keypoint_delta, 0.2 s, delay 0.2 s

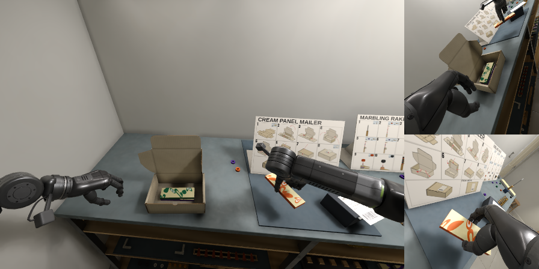R 322 521 383, 1 100 1, 92 -1 39, 45, tips 15 16 124, 24 76 125, 7 76 125, -10 43 56, -22 42 51. L -298 468 304, 14 98 15, -69 21 -70, 25, tips 15 -27 124, 24 -67 125, 6 -66 125, -10 -40 66, -22 -39 60. Base. Head 0 35. Camera 649, 0 57 82, 100 0 0

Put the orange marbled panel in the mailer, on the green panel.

R389500489519500492476501506t502527494i499486497m500487497r500500500l500500500 L500500500496501497503500503t499500500m500500500r500499500l501500500 B500500500
